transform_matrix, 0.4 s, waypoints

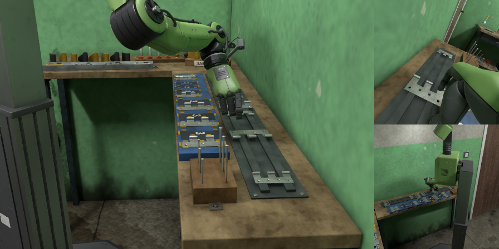R 255 -458 47, 17 -17 -97, -74 -68 -1, 20, tips 17 22 106, 17 72 107, 7 44 74, -10 40 66. Base. Camera -580 -928 406, 74 56 -37, 60 -80 0
matrix: 0.656 -0.736 0.166 0.255 -0.717 -0.677 -0.167 -0.458 0.235 -0.009 -0.972 0.047; gripper: 0.020; thumb: 0.017 0.022 0.106; index: 0.017 0.072 0.107; middle: 0.007 0.044 0.074; ring: -0.010 0.040 0.066
base: 0.000 0.000 0.000

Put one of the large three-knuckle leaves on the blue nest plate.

matrix: 0.655 -0.737 0.166 0.263 -0.717 -0.676 -0.170 -0.475 0.238 -0.008 -0.971 0.049; thumb: 0.016 0.023 0.107; index: 0.017 0.071 0.108
